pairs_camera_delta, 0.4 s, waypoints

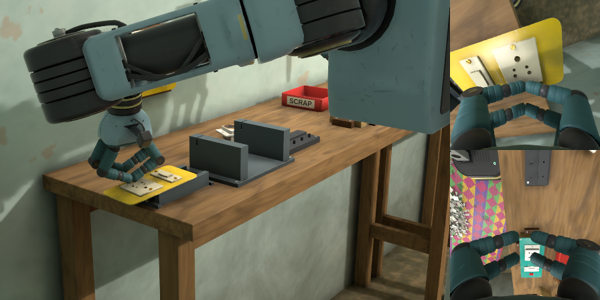R 264 -177 1500, 0 95 31, -79 -19 59, 14, tips 19 -15 109, 19 15 109, -19 15 109, -19 -15 110. L -166 53 1164, -2 89 45, -87 21 -45, 0, tips 19 6 109, 19 -6 109, -19 -4 108, -19 5 108. Base. Camera 434, 0 -95 -31

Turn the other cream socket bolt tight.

R: position x=+0 y=+0 z=+1 rotation rx=-0.1 ry=+0.0 rz=+0.0 grip=-1 thumb thumb_x=+0 thumb_y=+0 thumb_z=+0 index index_x=+0 index_y=+0 index_z=+0 middle middle_x=+0 middle_y=+0 middle_z=+0 ring ring_x=+0 ring_y=+0 ring_z=+0 | L: position x=+13 y=+0 z=+3 rotation rx=+1.2 ry=+32.1 rz=+12.2 thumb thumb_x=+0 thumb_y=-12 thumb_z=-10 index index_x=+0 index_y=+17 index_z=-16 middle middle_x=+0 middle_y=+15 middle_z=-14 ring ring_x=+0 ring_y=-15 ring_z=-14 | base forward=+0 left=+0 turn_left=+0.0
